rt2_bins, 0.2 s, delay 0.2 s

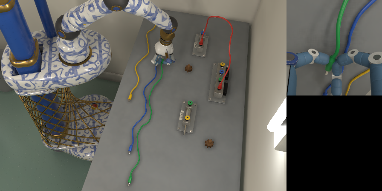R 475 -44 21, -10 3 -99, -87 48 10, 9, tips 0 -18 131, 13 6 129, 2 4 130. Base. Camera 250 -1044 1174, 8 57 -82, 99 -13 0

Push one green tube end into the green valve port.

0 144 116 141 97 118 154 255 128 128 128 128 128 128 128 128 128 128 128 128
